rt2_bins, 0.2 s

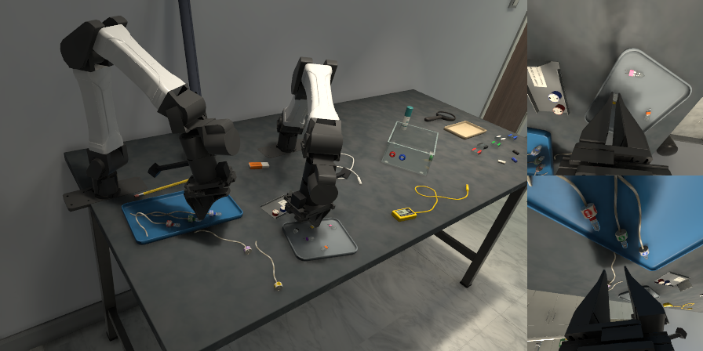R 308 -154 59, 27 25 -93, -70 71 -1, 30. L 433 103 22, -1 0 -100, 100 2 -1, 8. Camera 941 -508 634, -65 54 -54, 57 81 12

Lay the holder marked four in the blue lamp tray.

0 152 134 135 128 129 101 154 122 130 142 125 123 123 255
